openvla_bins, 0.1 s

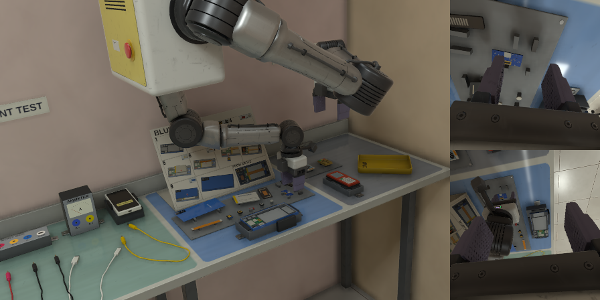R 318 -117 1392, 10 93 36, 48 28 -83, 94. L 222 108 1515, 10 93 37, 48 28 -83, 51. Camera 721, -10 -93 -36

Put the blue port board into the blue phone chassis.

128 128 128 128 128 128 255 127 128 130 125 126 134 137
